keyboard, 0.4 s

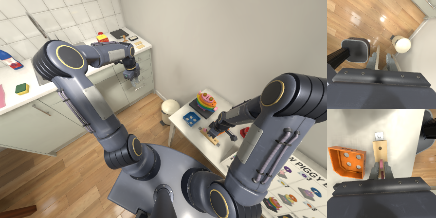R 316 704 243, 0 100 0, -76 0 -65, 16. L -189 530 539, 0 100 0, 37 0 93, 29. Base. Camera 749, 0 85 53, 100 0 0

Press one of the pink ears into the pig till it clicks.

R> x16
